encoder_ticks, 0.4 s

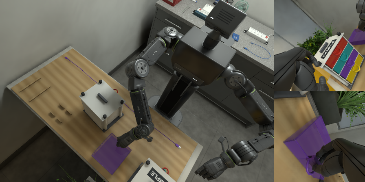R joints 92 2 -124 67 61 -70 73, 624 -63 63, -5 -44 -90, 100 -5 -4, 6, tips 12 31 104, 20 49 105, 5 50 105, -9 36 48, -19 35 43. L joints 37 73 -28 115 71 -49 7, 542 303 251, 34 -8 -94, -83 44 -34, 15, tips 14 -19 90, 14 -59 92, 6 -36 62, -8 -34 55, -18 -32 50. Torso joints 798. Base. Camera 829 45 1010, -47 -22 -85, -62 78 14
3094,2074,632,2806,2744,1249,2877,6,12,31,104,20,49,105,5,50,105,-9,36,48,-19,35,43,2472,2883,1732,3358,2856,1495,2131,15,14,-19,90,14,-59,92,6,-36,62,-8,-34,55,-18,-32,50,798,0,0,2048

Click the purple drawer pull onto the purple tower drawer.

3090,2086,637,2811,2742,1265,2882,0,13,35,103,19,46,104,5,48,104,-9,35,48,-18,34,44,2472,2883,1732,3359,2855,1495,2132,16,14,-19,90,14,-60,91,6,-36,62,-8,-34,55,-18,-32,50,798,0,0,2048
